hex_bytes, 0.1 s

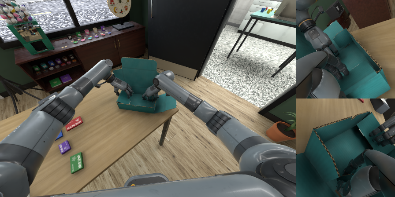R 38 615 503, 18 97 16, -98 19 -3, 24, tips 26 44 120, 25 59 122, 6 111 122, -15 75 121. L -170 577 504, 4 100 -1, -99 4 13, 52, tips 17 -14 124, 27 -82 124, 6 -84 125, -15 -78 121. Base. Head -6 50. Camera 642, 0 77 64, 100 0 0

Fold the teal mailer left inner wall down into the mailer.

800800800800800800E7C8008008008008008008008008008008008008017FC8148038097F48BA8067EE7FA80081D7FD8008168008007EA800800800800800800
